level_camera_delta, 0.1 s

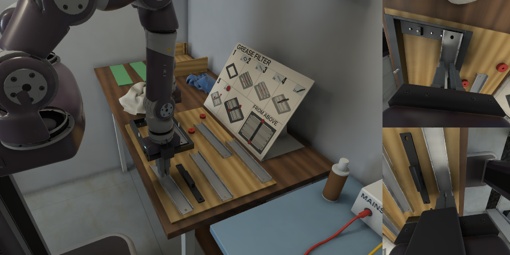R -80 566 605, 0 100 0, -86 0 -50, 5. L -87 559 878, -1 100 0, 91 1 41, 13. Base. Camera 613, 0 56 83, 100 0 0

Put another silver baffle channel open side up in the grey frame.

R502516500500501500502 L501512500500501499503 B500500500
